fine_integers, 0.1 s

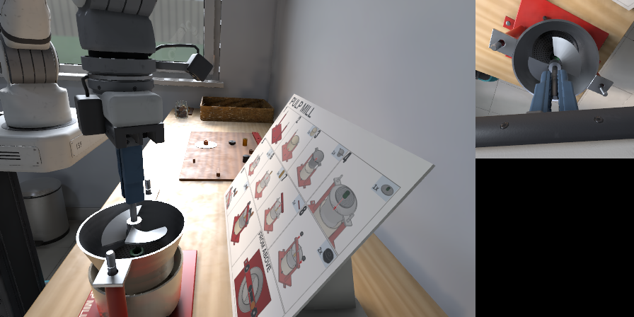R 436 -441 1041, 0 0 -100, 53 -85 0, 7. Base. Camera 541 -743 1202, 7 93 -36, 100 -5 6
43622,-44101,104096,-30168,-8653,-34,741,0,0,0

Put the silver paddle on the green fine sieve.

43550,-44049,102573,-30185,-8648,-41,0,2,-1,-2
